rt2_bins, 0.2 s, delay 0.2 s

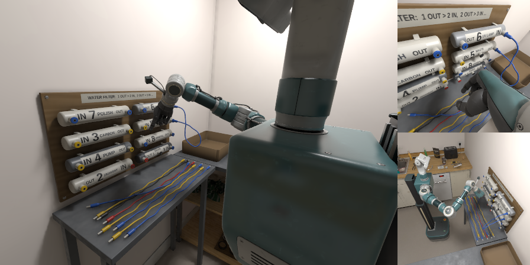R 637 -173 307, 19 42 -89, 72 -67 -16, 11, tips 15 28 125, 15 65 126, 6 44 75, -10 40 66, -22 39 60. Base. Camera 10 314 505, 58 -77 -27, -79 -61 5

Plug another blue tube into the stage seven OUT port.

0 118 126 116 119 127 157 225 128 128 128 128 128 128 128 128 128 128 128 128 128 128 128 128 128 128
